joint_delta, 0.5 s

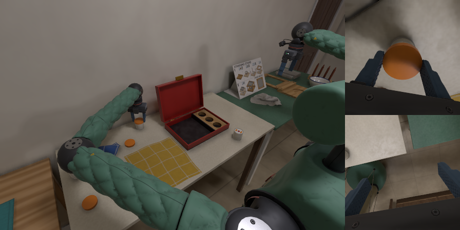R joints 35 108 -11 114 -65 106 -160, 472 -631 1167, 0 0 -100, 0 -100 0, 110. L joints 92 32 -93 82 92 -88 11, 900 132 866, 0 0 -100, -64 -77 0, 59. Torso joints 525. Base. Camera 57 457 1531, 67 -47 -58, -57 -82 1

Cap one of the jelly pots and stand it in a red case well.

R510502491503501499499500 L519505508515514480510490 T501 B500500500
